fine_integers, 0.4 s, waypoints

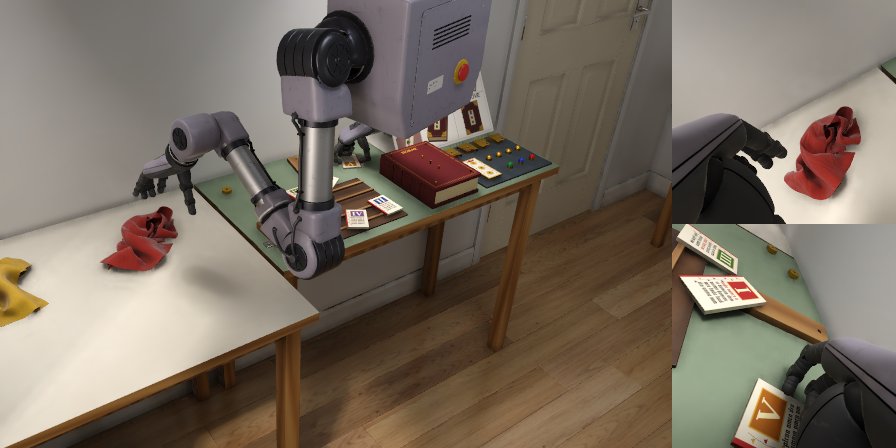R 458 -449 1, -1 1 -100, 72 70 0, 34, tips 15 13 110, 24 81 111, 5 44 74, -11 40 66, -27 38 59. L 370 290 237, 0 0 -100, -100 0 0, 96, tips 15 12 123, 26 -105 124, 5 -106 125, -16 -106 122, -40 -102 103. Base. Camera -693 1082 1039, 51 -66 -55, -77 -64 4
45772,-44885,83,-12181,-28831,-116,3367,1548,1343,11024,2395,8067,11140,500,4353,7422,-1131,4018,6616,-2706,3770,5949,36960,29044,23655,22210,-22215,-2,9600,1503,1200,12308,2592,-10544,12443,500,-10620,12530,-1612,-10633,12169,-3972,-10202,10318,0,0,0

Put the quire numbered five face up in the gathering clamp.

45842,-44869,247,-12190,-28842,-123,1769,1534,1907,11007,2294,7362,11074,500,4358,7032,-1135,4023,6228,-2709,3773,5659,36981,29041,23673,22204,-22225,3,9600,1500,1194,12310,2592,-10540,12445,500,-10616,12531,-1611,-10632,12169,-3972,-10201,10319,-3,-2,-1
